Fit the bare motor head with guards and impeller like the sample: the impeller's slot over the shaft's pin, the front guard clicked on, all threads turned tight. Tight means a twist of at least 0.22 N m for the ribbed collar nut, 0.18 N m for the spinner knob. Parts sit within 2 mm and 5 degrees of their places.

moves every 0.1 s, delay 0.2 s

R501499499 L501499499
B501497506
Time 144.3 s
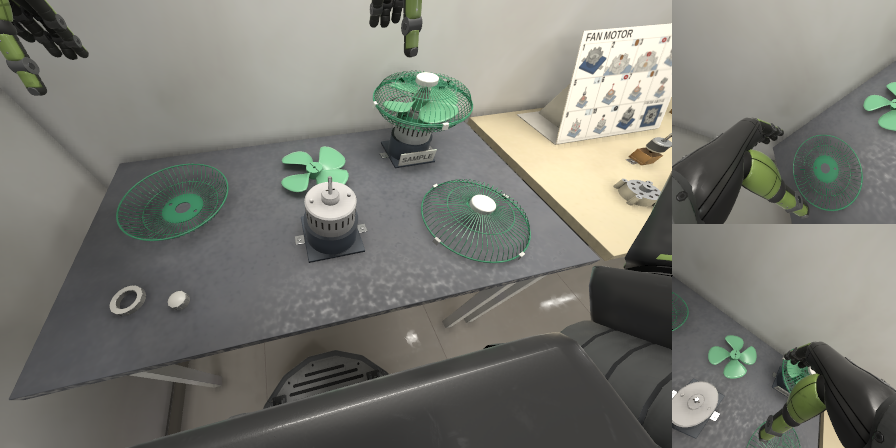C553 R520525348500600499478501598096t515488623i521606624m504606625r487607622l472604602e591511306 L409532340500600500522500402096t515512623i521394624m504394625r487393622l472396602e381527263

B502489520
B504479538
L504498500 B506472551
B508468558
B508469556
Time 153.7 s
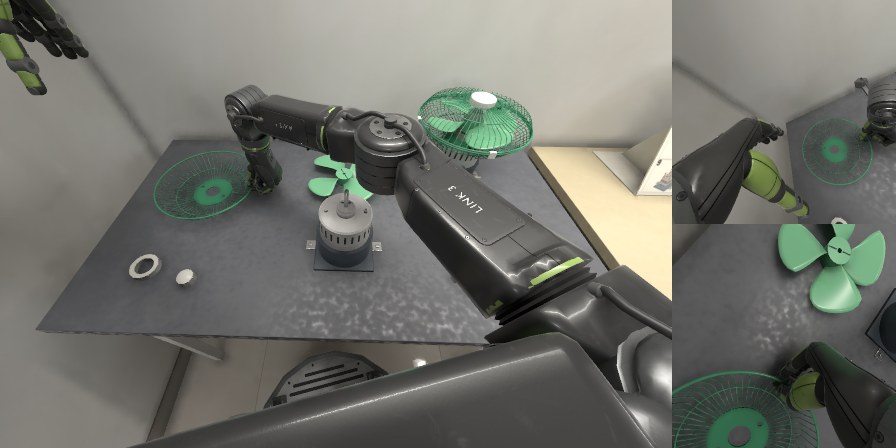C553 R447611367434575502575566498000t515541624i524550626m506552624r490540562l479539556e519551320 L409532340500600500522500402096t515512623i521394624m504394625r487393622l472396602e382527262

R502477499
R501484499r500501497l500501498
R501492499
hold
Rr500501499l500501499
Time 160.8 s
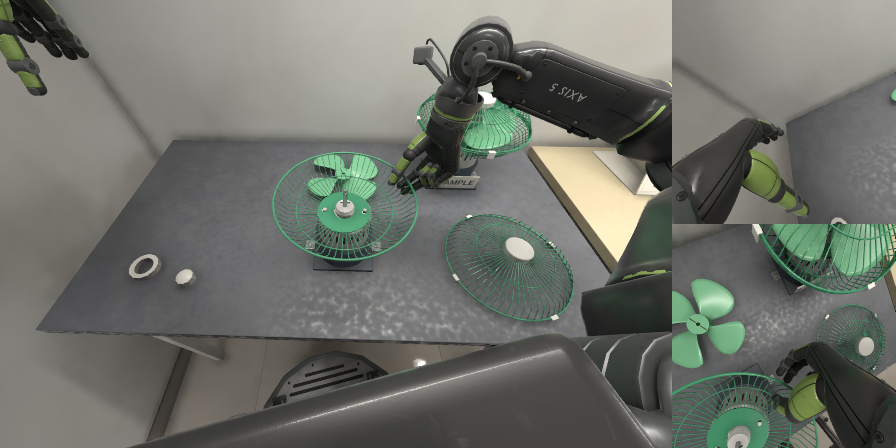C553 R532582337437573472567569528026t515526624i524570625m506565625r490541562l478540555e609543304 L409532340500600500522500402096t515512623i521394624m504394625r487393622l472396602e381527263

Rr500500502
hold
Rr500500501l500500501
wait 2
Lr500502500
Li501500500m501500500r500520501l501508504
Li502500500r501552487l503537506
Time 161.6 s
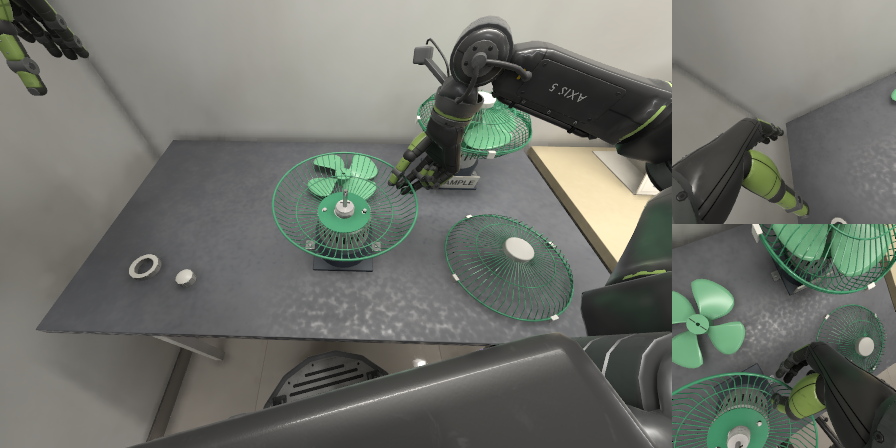C553 R532582337437573472567569528023t515528625i524565626m506565626r490541566l479539559e609543304 L409532340500600500522500402096t515512623i521394624m504394625r487394622l472396602e381527263

Li502500500m502500500r502563458l507561486
Lr502543447l506555457
Lr502515460l504527453
Lr501501486l501504471
Lr500500498l500499493
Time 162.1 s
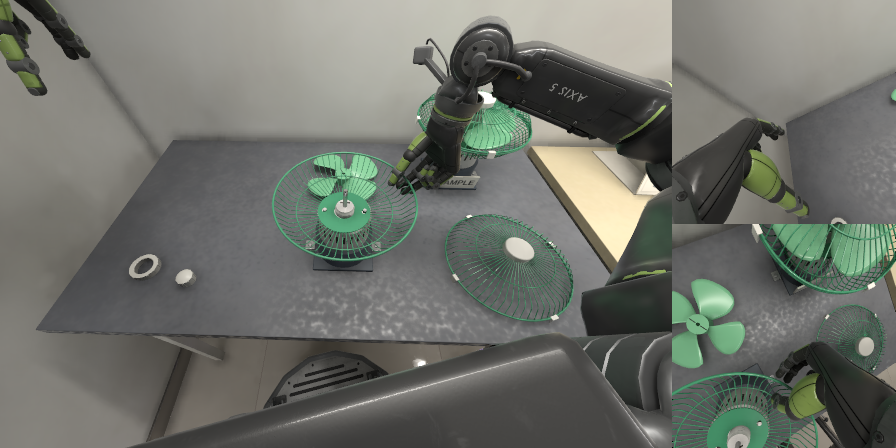C553 R532582337437573472567569528023t515528625i524565626m506565626r490541566l479539559e609543304 L409532340500600500522500402096t515512623i523394624m506394625r490460572l479462570e381527263

R501498499 L500500498t500495501i501507501m500506500r500500497l501500497
R504492500 L499507495500502500500t500488501i501515501m500512500l500500498
R507484502500500499500 L497516491500504500500t500488501i500514501m500512500
R509474504501500496500 L494528485500507500500t500487500i500510500m500512500
R511466506503500493500e493481503 L493538481500510500500t500495500m500505500
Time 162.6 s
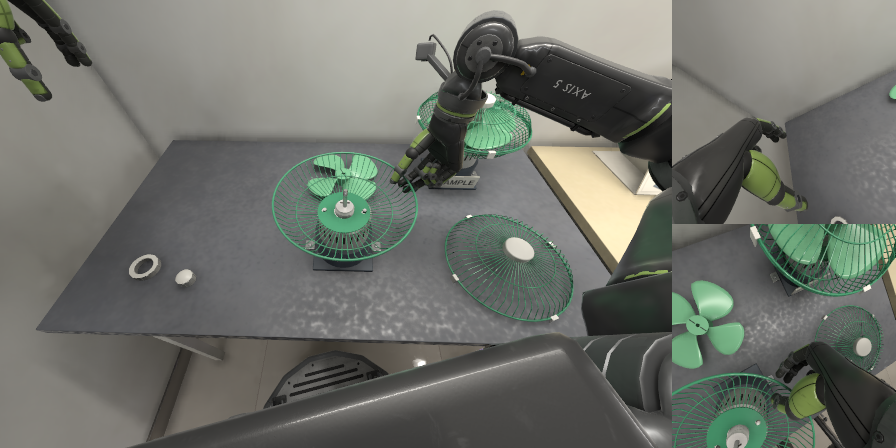C553 R533580337437573472567568528023t515528625i524565626m506565626r490541566l479539559e609542304 L408534339500600500520500402085t515504624i524406626m506402625r490460567l479461560e380528262

R509464512505500489500e487475507 L492544479500511500500t500495500i500503500m500505500
R506465518507500486500e480470510 L492546477500512499500t500494500i500502500r500500499
R505469522507500485500e477465508 L492546478500512499500t500481499i499508500m500508499r500500497l500499498
R506472525507501484500e476463505 L492547478500512500500t500492500i500504500m500504500r500500499l500500499
R508478529507501484500e475466504 L493547477500512500500t500504500i500498500m500499500r500500501l500500501
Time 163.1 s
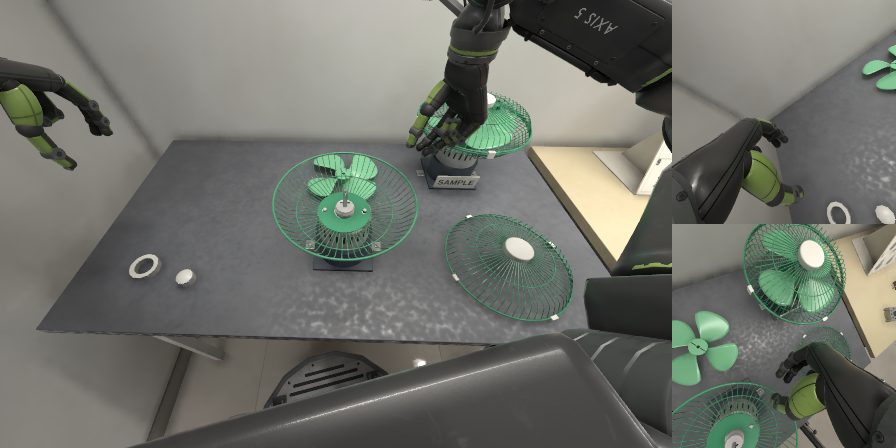C553 R538563345452585479579552533023t515528625i524565626m506565626r490541566l479539559e604531307 L405557329500600500501500400065t515493624i524413626m506412625r490460566l479461560e371541247

R509486533507500484500e475471503 L493546477500512500500m500497501l500500501
R510491535508500484500e474474502 L493546478500512500500m500498500
R510493535508500484500e472476502 L493546478500511500500
R510493533507500485500e473481503 L494544479500510500500
R509494531507500487500e475489505 L494540482500510500500
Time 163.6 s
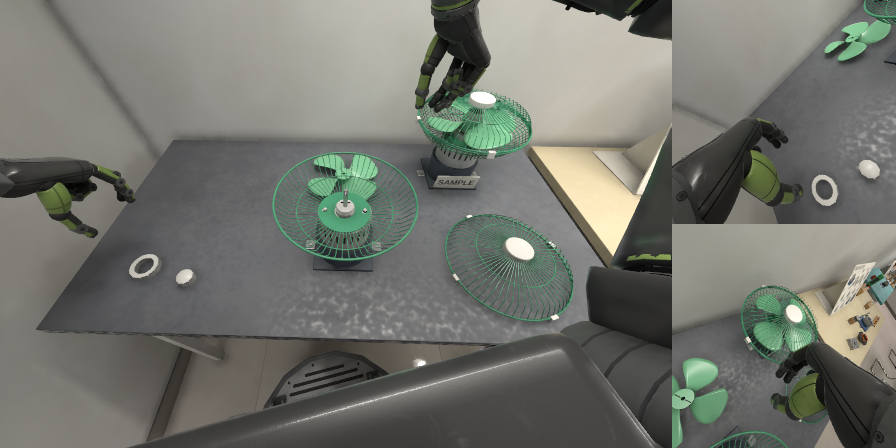C553 R544554363481598491590522537023t515528625i524565626m506565626r490541566l479539559e590513309 L400584317500600500477500403065t515493624i524413626m506413625r490460566l478461559e367550226

R507497524506500490500 L497531489500508499500
R505499515504500493500 L499521495500505500500
R503499507 L501510499500503500500
R502500502501500499500
hold
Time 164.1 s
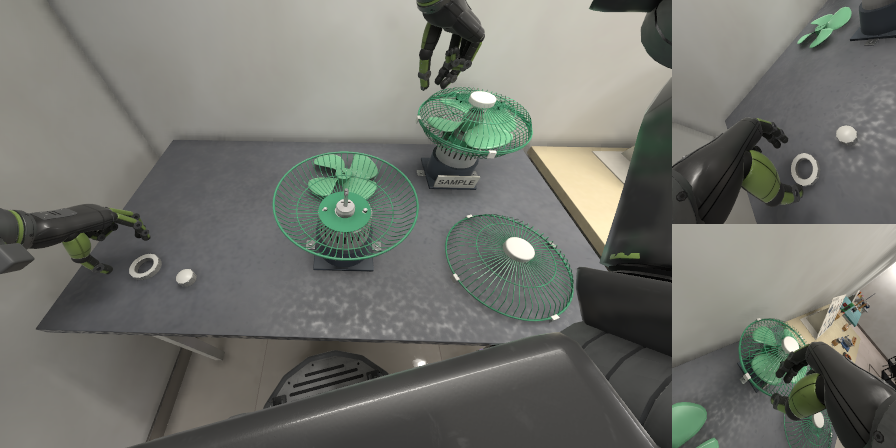C553 R549552376500600500593500538023t515528625i524565626m506565626r490541566l479539559e578508311 L398602310500600500464500407065t515493624i524413626m506413625r490460566l478461559e368551216

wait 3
L501498499
hold
R502499499 L501497499
L501498499
hold
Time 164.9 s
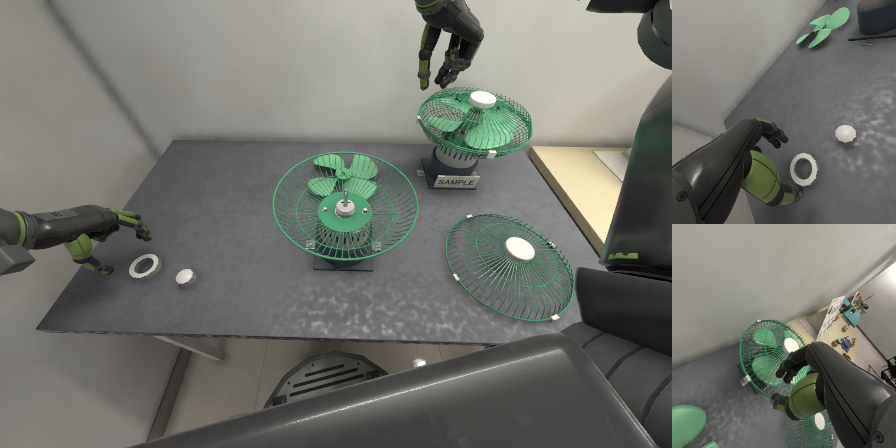C553 R549552377501600500593499538023t515528625i524565626m506565626r490541566l479539559e578508311 L398602310500600500463500407065t515493624i524413626m506413625r490460566l478461559e367551216

hold
L501507499
L502516499
L502524499500500501500
L501528499
L501523499
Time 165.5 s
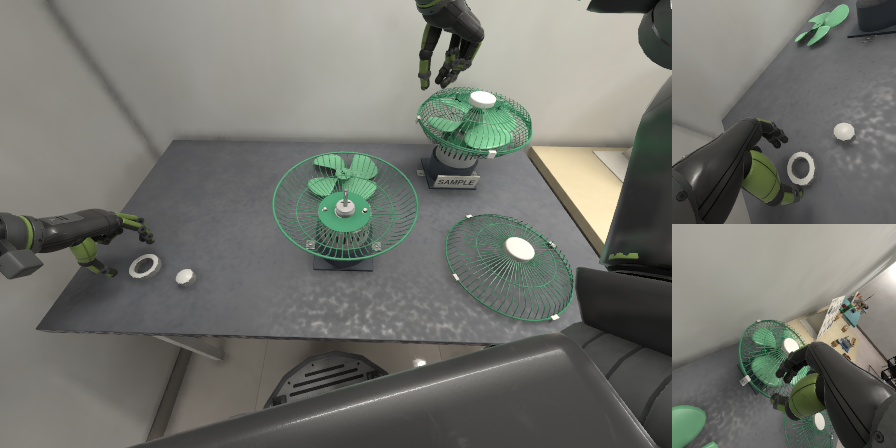C553 R549552377500600500593499538023t515528625i524565626m506565626r490541566l479539559e578508311 L398605310500600500463500407065t515493624i524413626m506413625r490460566l478461559e367552216

L501514500
L501506499
hold
hold
hold
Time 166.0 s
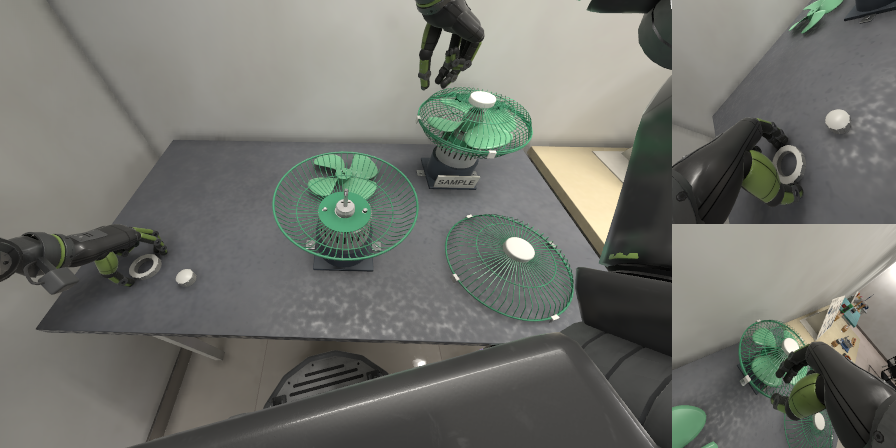C553 R549552377501600500593499538023t515528625i524565626m506565626r490541566l479539559e578508311 L399616310500600500463500407065t515493624i524413626m506413625r490460566l478461559e367553217

Lt500494500i500504500m500505500
hold
Li500504500m500505500
Lt500496500i500504500m500505500
Lt500496500i500504500m500505500
Lt500496500i500505500m500505500
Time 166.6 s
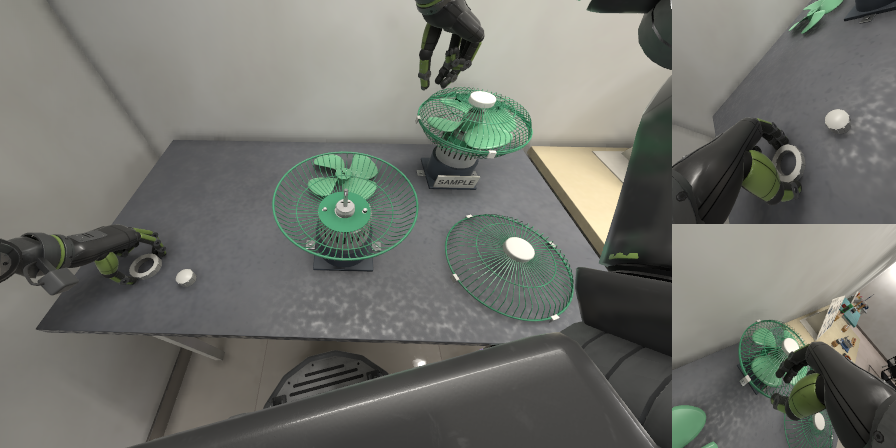C553 R549552377500600500593499538023t515528625i524565626m506565626r490541566l479539559e578508311 L399616310500600500463500407055t515487624i524416626m506419625r490460566l478461559e367553217

Lt500501500i500505500m500499500
Li500505500
Lt500499500i500501500m500501500
Lt500489499i500503499m500505499r500500498l501500499
Lt501480497i499507499m500509498r500500497l501500497
Lt501477496i499510499m500511498
Lr500500497
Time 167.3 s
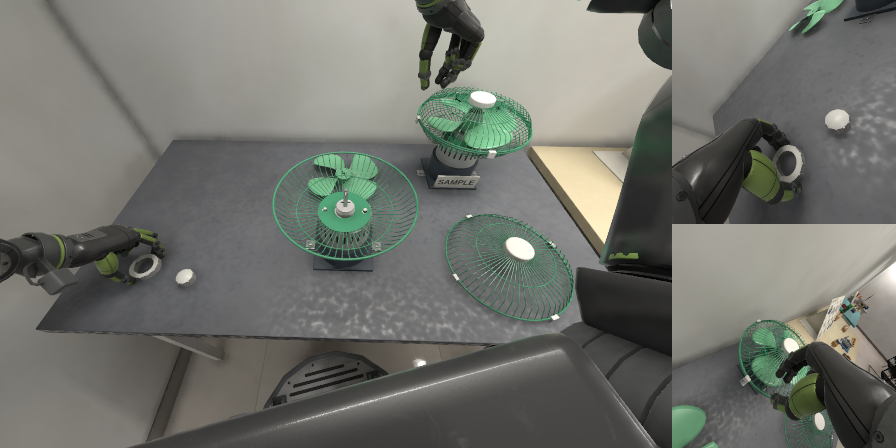C553 R549552377500600500593499538023t515528625i524565626m506565626r490541566l479539559e578508311 L399616310500600500463500407052t515487624i524421626m506420625r490460566l478461559e367553217

Lt501478496i499512498m500513497r500500497l501500498
Ll501499498
Lr500500497l500499498
Lr500500497l500500498
L501495500
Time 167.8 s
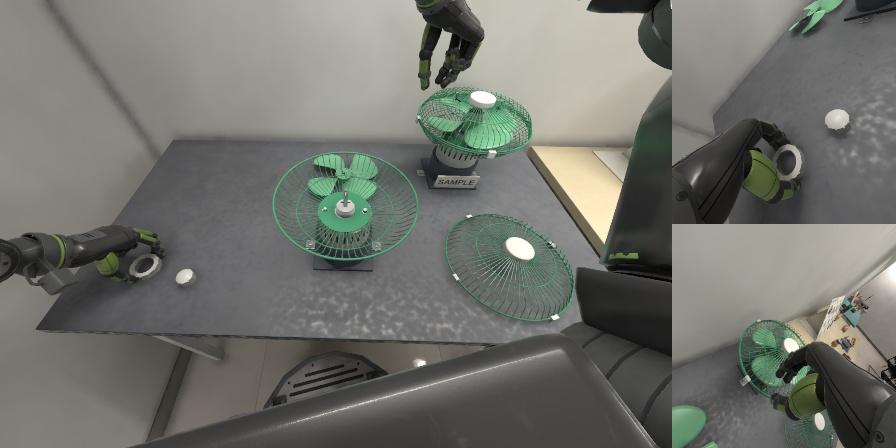C553 R549552377501600500593499538023t515528625i524565626m506565626r490541566l479539559e578508311 L399616310500600500463500407049t515485624i524422625m506421625r490460561l479460555e367553217

L501487500t502477496m500511498r500499497l500499498
L505476500
L513467501500498500500
L524465502500497500500r499499499l500499499
L535468504500497500500
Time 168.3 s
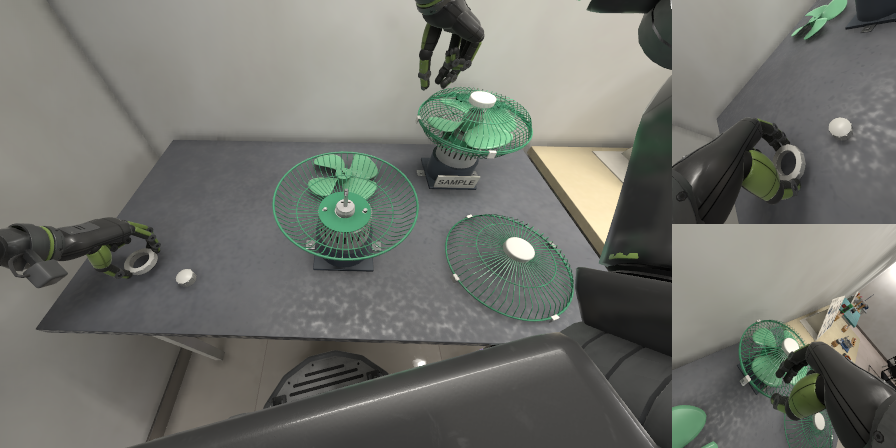C553 R549552377501600500593499538023t515528625i524565626m506565626r490541566l479539559e578508311 L400609310500600500464500407049t515485624i524422625m506421625r490459557l479459552e367553217

L542471506500497500500
L544473506500496500500r500498499e500497533
L545473505500496500500
L543472505500497500500
L544472505500497500500
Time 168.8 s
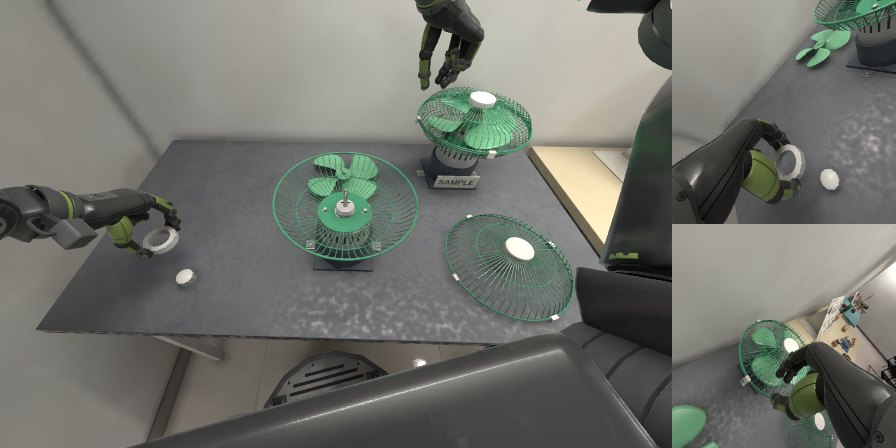C553 R549552377501600500593499538023t515528625i524565626m506565626r490541566l479539559e578508311 L420593313500600500470500405049t515485624i524422625m506421625r490458556l478458551e367552228

L544472505500496500500
L544473505500496500500
L544473506500497500500e520482549
L545475506500497499500
L547478505500496499500
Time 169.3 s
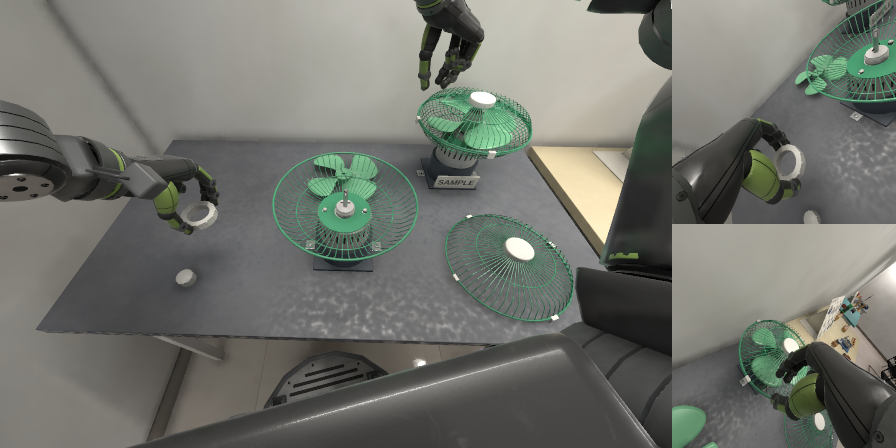C553 R549552377501600500593499538023t515528625i524565626m506565626r490541566l479539559e578508311 L444578316499600500477500403049t515485624i524422625m506421625r490457556l478458551e372548253

L548483505500496500500
L549488506500497500500
L550490506500497500500
L550491506500496500500e545481534
L549492506500496500500
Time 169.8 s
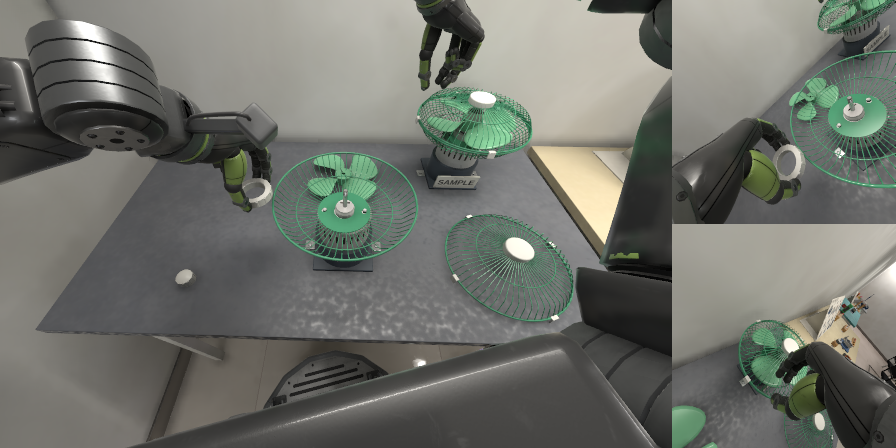C553 R549552377500600500593499538023t515528625i524565626m506565626r490541566l479539559e578508311 L471569320500600500483500401049t515485624i524422625m506421625r490457556l478458551e390538279

L549491505501497500500
L547492505501497499500
L545492505500497499500
L535498504500498500500
L518508501501499500500
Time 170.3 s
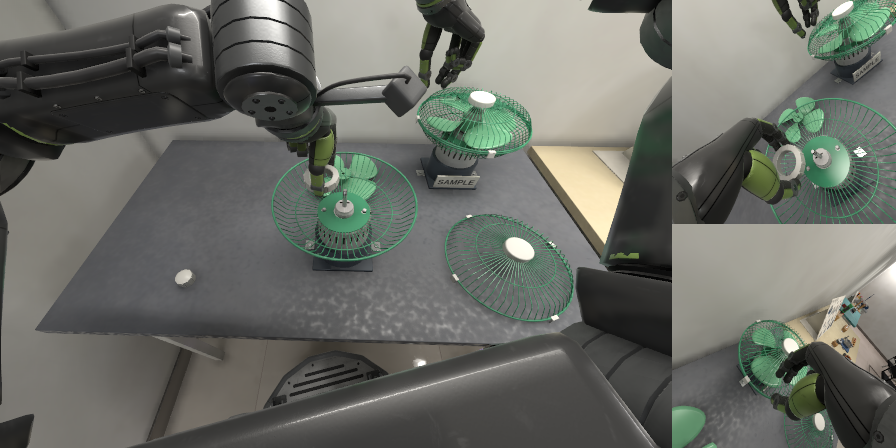C553 R549552376500600500593500538023t515528625i524565626m506565626r490541566l479539559e577508311 L498564324500600500490500400049t515485624i524422625m506421625r490457556l478458551e416529294

L505510500501499499500
L499505499
hold
hold
R500499498
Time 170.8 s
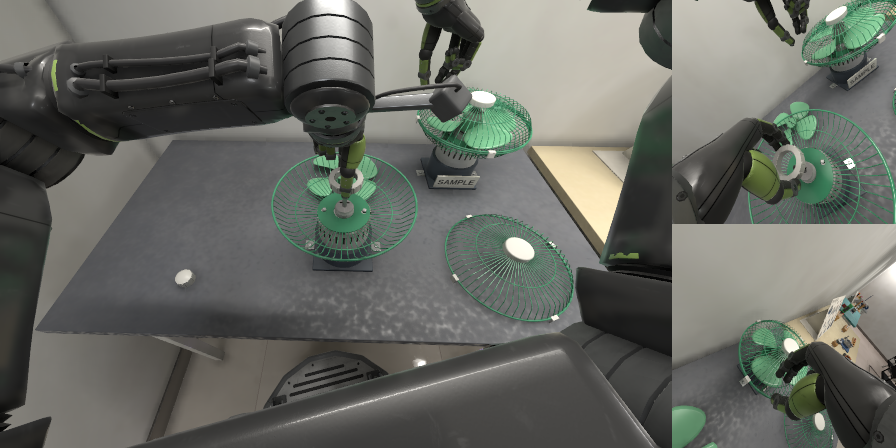C553 R549552376500600500593500538023t515528625i524565626m506565626r490541566l479539559e577508311 L505567325500600500492500400049t515485624i524422625m506421625r490457556l478458551e426529298

hold
hold
L498499498
hold
hold
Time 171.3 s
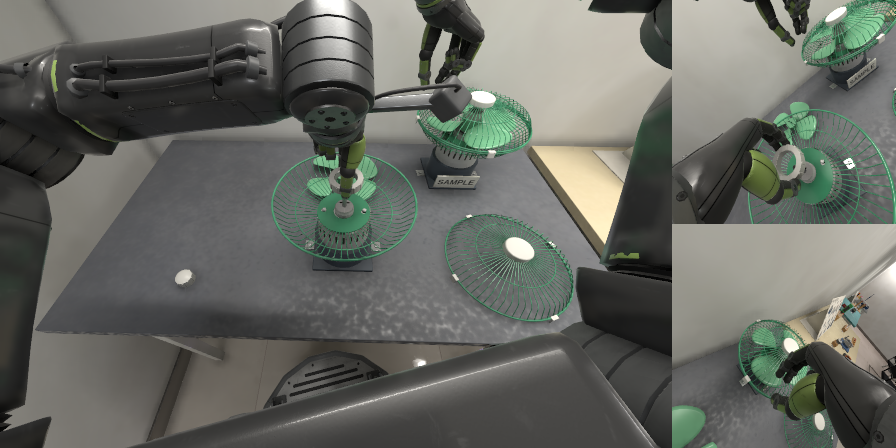C553 R549552376500600500593500538023t515528625i524565626m506565626r490541566l479539559e577508311 L505567325500600500492500400049t515485624i524422625m506421625r490457556l478458551e426529298

hold
L499508498
L499518497
L498525497
L498528498e499512502
L499523499
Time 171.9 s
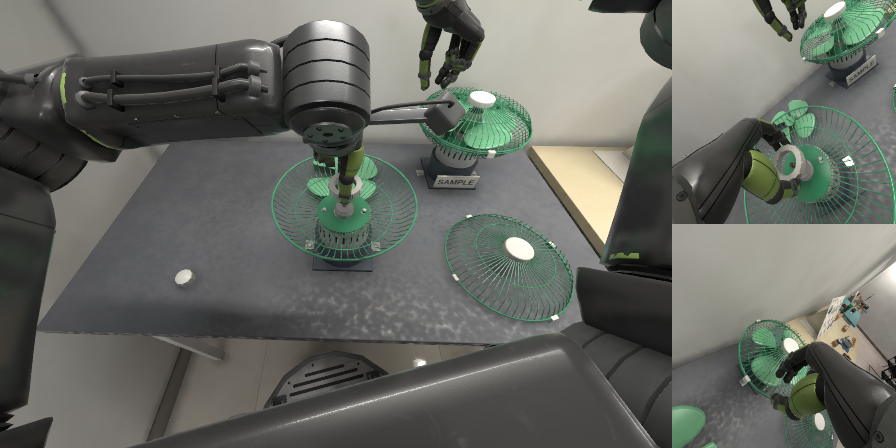C553 R549552376500600500593500538023t515528625i524565626m506565626r490541566l479539559e577508311 L505571324500600500492500400049t515485624i524422625m506421625r490457556l478458551e426531298

L500515498
L500506498
hold
Lt502478496i498512499m500512497
hold
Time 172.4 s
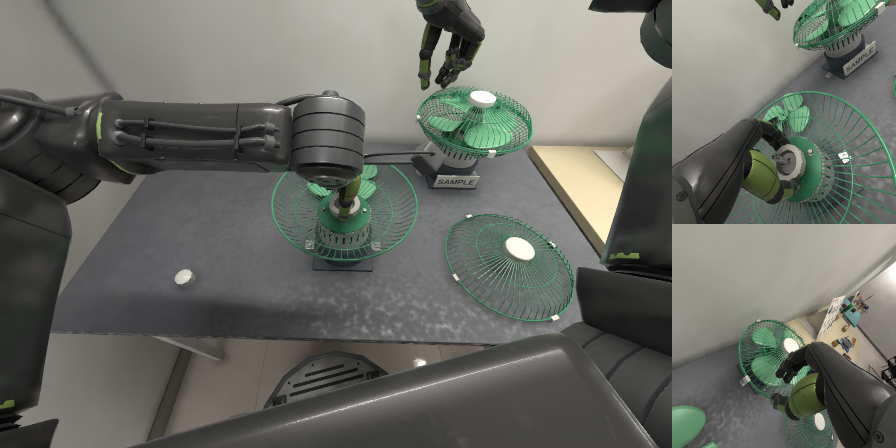C553 R549552376500600500593500538023t515528625i524565626m506565626r490541566l479539559e577508311 L505582324500600500492500400048t516485624i524422625m506421625r490457556l478458551e425536299

L499499499t501483497i498509499m500509497
Lt500494499i500503499m500503499
L500499500t500501500i500499500m500499500
L502499501t500503500i500497500m500497501
L505499503t500504500i500495500m500495500
L515499511t500505500i500494500m500493500r500502504l501502502
L520499517t501504500i500496500m500496500r500501504l500501503
L502499508t501499500r500502507l501502506
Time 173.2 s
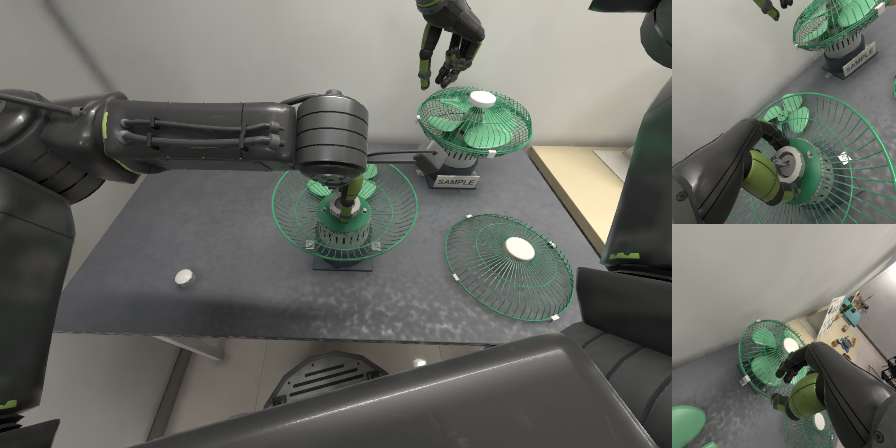C553 R549552376500600500593500538023t515528625i524565626m506565626r490541566l479539559e578508311 L506582325500600500492500400057t515490624i524418625m506418626r490457556l478458551e427536300

L478499496t500495500
L466498500t498494500r500500504l500500503
L465499507t494492501r500500502l500500502
L476499491t494488501r500500502l500500502e480498493
L492499470t497488500e493493496
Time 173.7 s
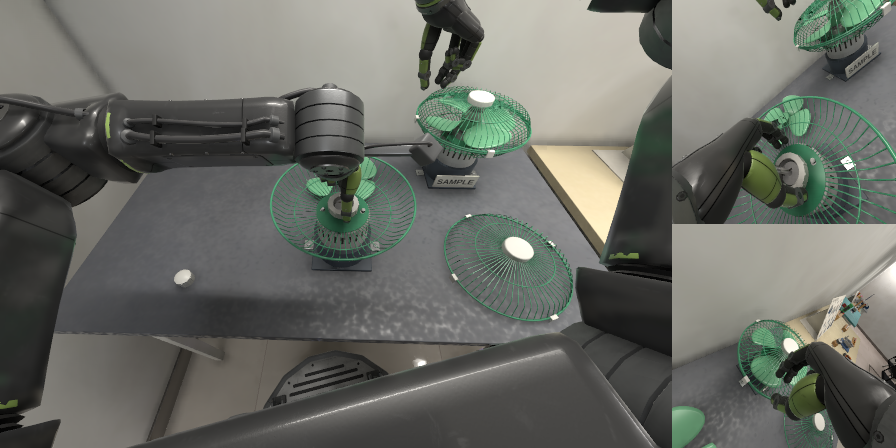C553 R548552376500600500593500538023t515528625i524565626m506565626r490541566l479539559e577508311 L502582329500600500492500400071t518500624i524415625m506414626r490459564l479460558e420538298

L515499475500500501500t500498500
L533499494t501502500r500500501
L537499515
L526499526i500504500m501502500
L500499515i500501500
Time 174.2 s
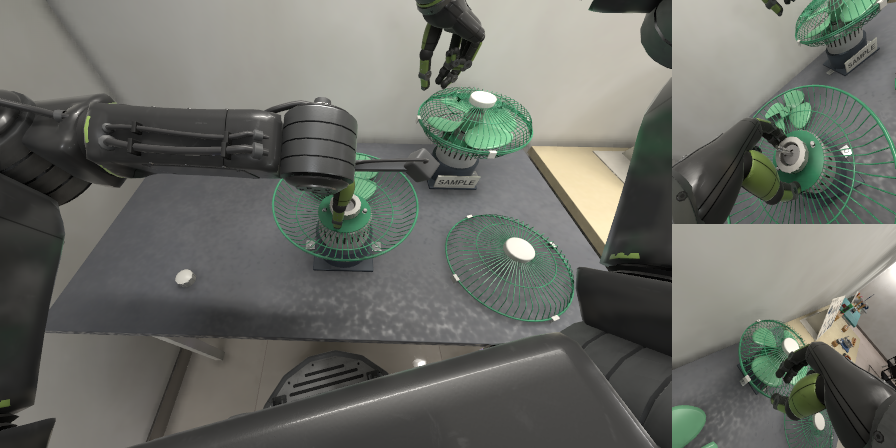C553 R549552376500600500593500538023t515528625i524565626m506565626r490541566l479539559e578508311 L507582323500600500492500400062t514490625i524413625m505413626r490459566l479460559e429536300

L476499499
L465499502
L465499509t493494499e469500491
L476499492t494489500
L492499469t497489500
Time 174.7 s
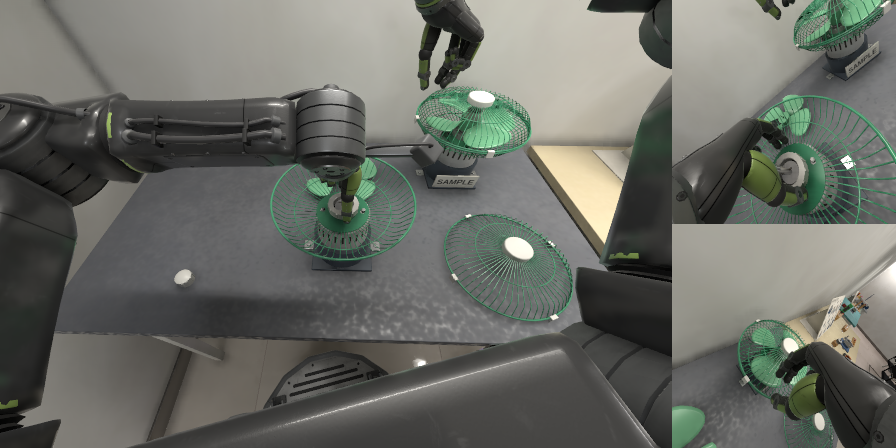C553 R548552376500600500593500538023t515528625i524565626m506565626r490541566l479539559e577508311 L503582328500600500492500400071t519500624i524415625m506415626r490459566l479460559e424537299

L515499474t500497500
L533499494t502501500
L537500515
L527499526i500504500m500501499
L500499515t500501500i500501500
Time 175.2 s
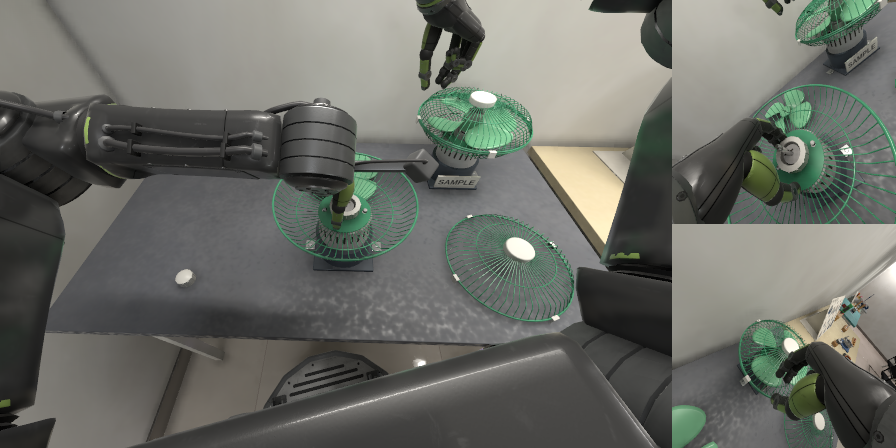C553 R549552376500600500593500538023t515528625i524565626m506565626r490541566l479539559e578508311 L507582323500600500492500400062t514490624i524413625m506414626r490459566l479460559e430536300

L477500500e477499495
L465500502
L465499508t493494500
L477499492t494489500
L492500471t497490500
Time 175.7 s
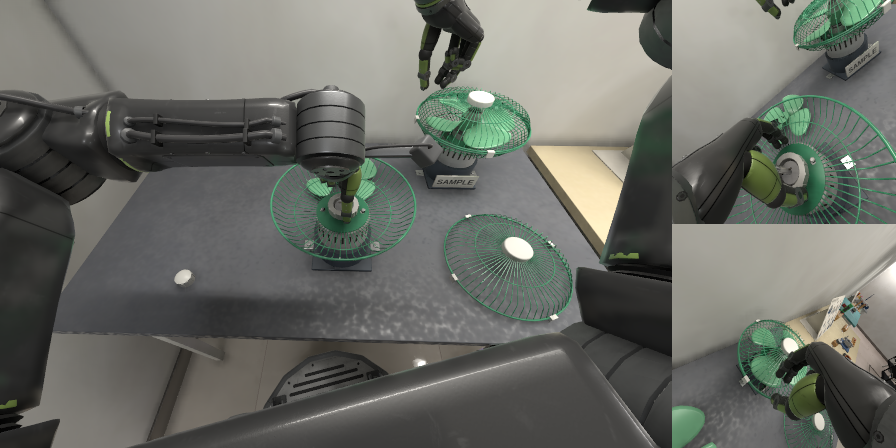C553 R548552376500600500593500538023t515528625i524565626m506565626r490541566l479539559e577508311 L503582328500600500492499400070t519500624i524415625m506414625r490459566l479460559e423537299

L515499475t500498500
L533498494t501501500
L536499515t502502500
L526500527t501502500i500504500e524498505
L500500515i500501500e501499500
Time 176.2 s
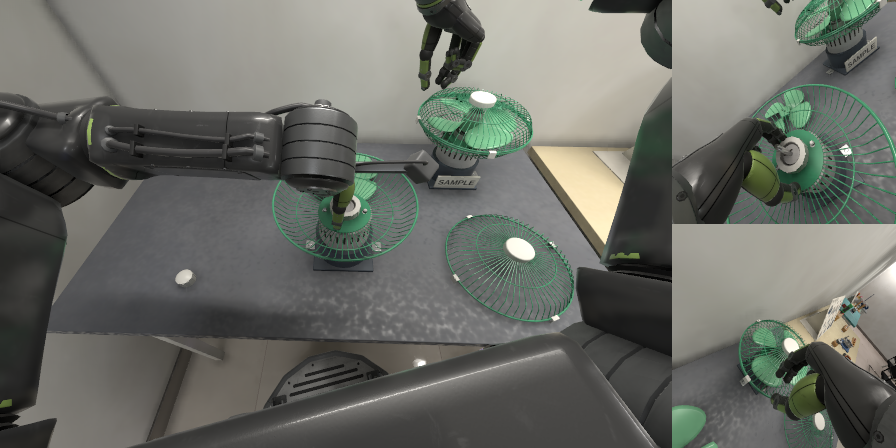C553 R549552376500600500593500538023t515528625i524565626m506565626r490541566l479539559e578508311 L505582322500600500493500400063t514490624i523412625m506413625r490459566l479460559e426537299

L477499499
L465499502t497497500
L466499509t494494500
L476499492t494489500
L492500470t497490500
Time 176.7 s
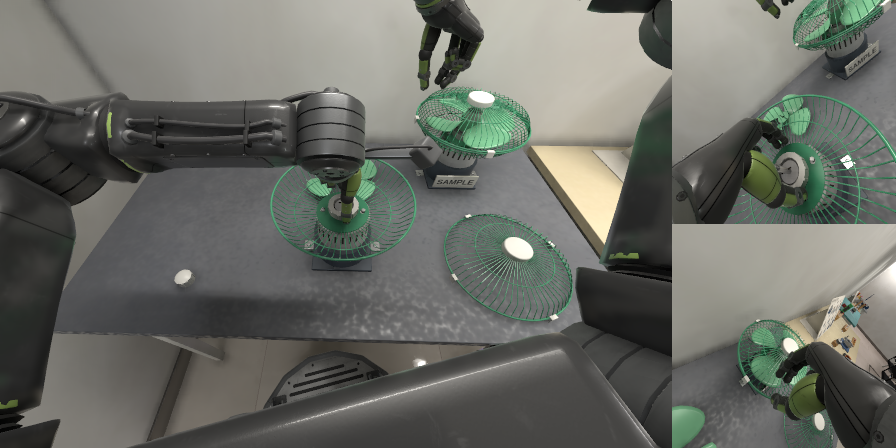C553 R548552376500600500593500538023t515528625i524565626m506565626r490541566l479539559e577508311 L503583328499600499492499400070t519500624i524415625m506414625r490459566l479460559e424537299

L515499475t500498500
L533498495t502501500e533494509
L536499515t502502500
L526499526
L501499515
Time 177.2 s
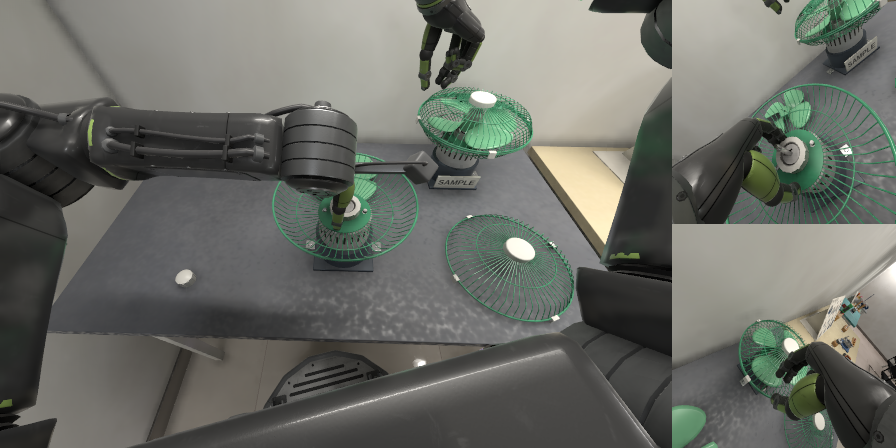C553 R549552376500600500593500538023t515528625i524565626m506565626r490541566l479539559e578508311 L505583322500600500493500400062t514490624i523412625m506413625r490459566l479460559e426536299

L479500498
L478500494
L489499498t494495500
Lt494493501
Lt495492501
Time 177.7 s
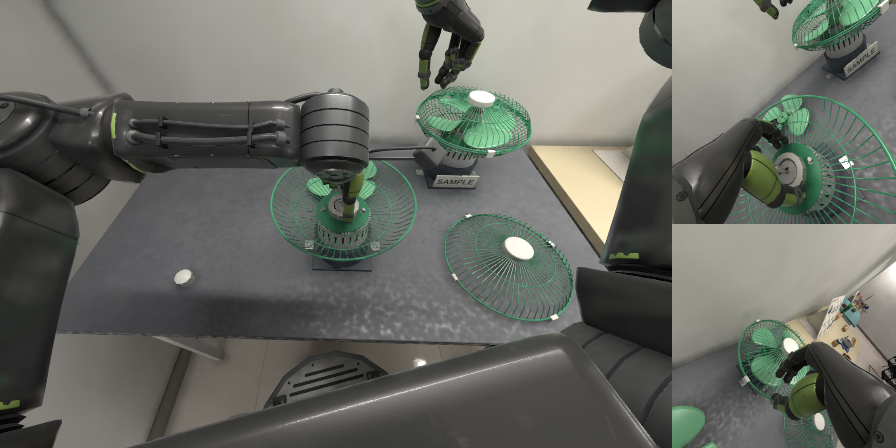C553 R548552376500600500593500538023t515528625i524565626m506565626r490541566l479539559e577508311 L506583327500600500492500400067t519496624i524415625m506414625r490459566l479460559e426537300

Lt496491501
L496499502t497490500
L486500509t497489500
L475501514t497488500
L477501496t499484500
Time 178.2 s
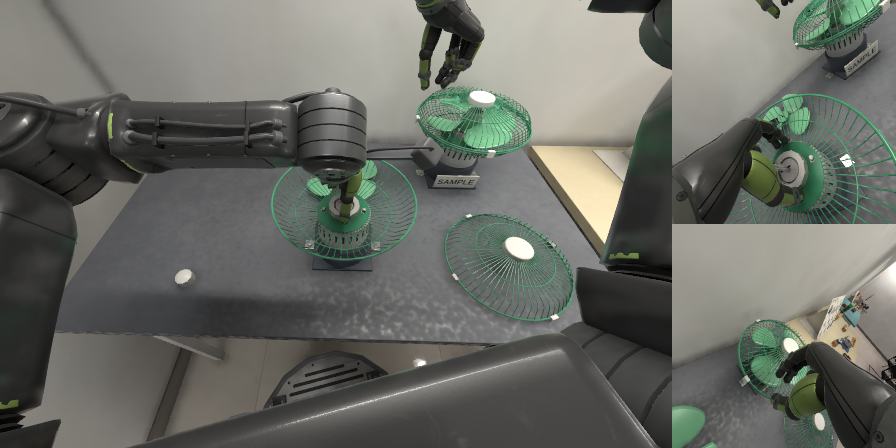C553 R549552377500600500593500538023t515528625i524565626m506565626r490541566l479539559e577508311 L505583327500600499492499400068t515497624i524415625m506414625r490459566l479460559e426537300

L489500472t502485500e488497496
L512499474t503499500e511493503
L531499492t503506500e531496509
L536500513t502507500e534499509
L528499527t501505500
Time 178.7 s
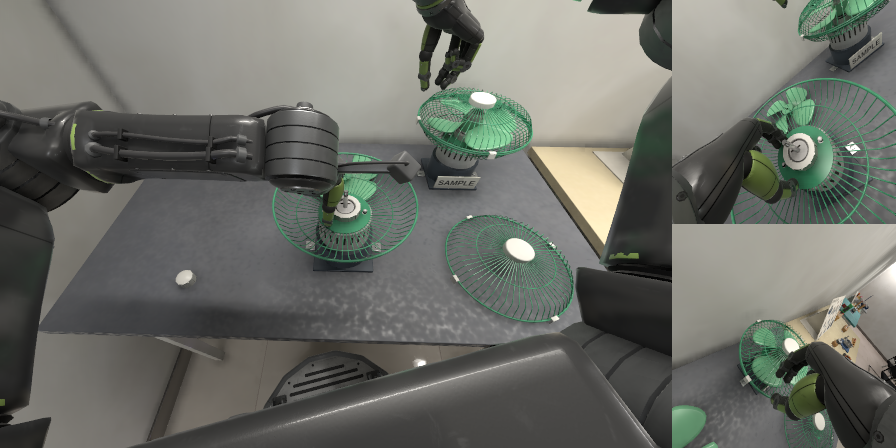C553 R549552376500600500593499538023t515528625i524565626m506565626r490541566l479539559e578508311 L500584322500600500492500400055t513484624i523414625m506414625r490459566l479460559e421537298

L503499517
L478500500
L465500501i500499500
L464500510t492494500
L474499495t492488500
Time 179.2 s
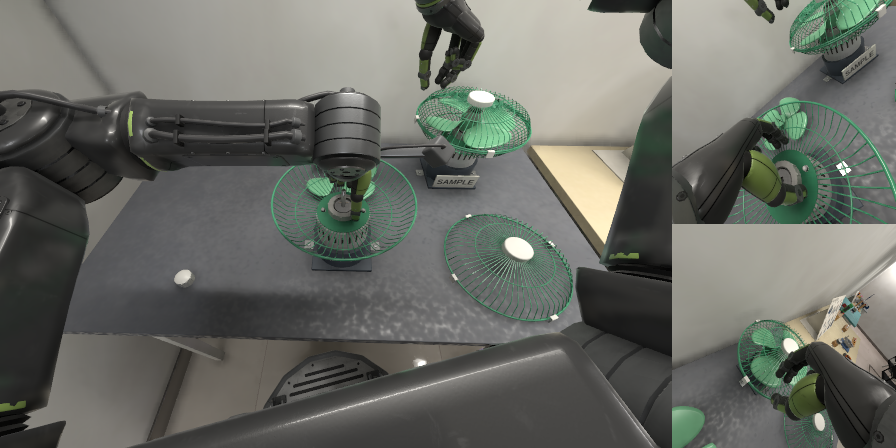C553 R548552376500600500593500538023t515528625i524565626m506565626r490541566l479539559e577508311 L507583328500600500492500400067t522497624i524415625m506414625r490459566l479460559e427537300

L489500472t496486500
L512500474t500496500e511495503
L532498492t502501500e531494509
L536499513e534497509
L528499527
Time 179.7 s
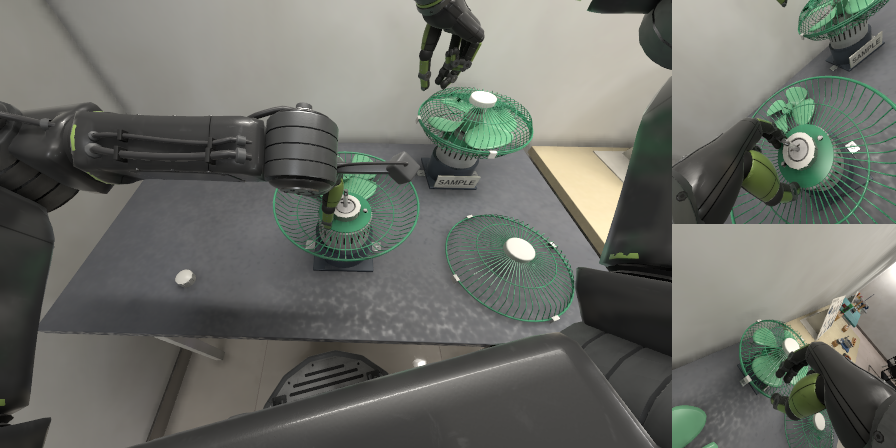C553 R549552376500600500593500538023t515528625i524565626m506565626r490541566l479539559e578508311 L500584322500600500492500400059t513489624i523414625m506414625r490459566l479460559e421537298

L503499518t500501500
L478500500
L465501501i500498500
L464500509t492493500i500499500
L474500495t492488500
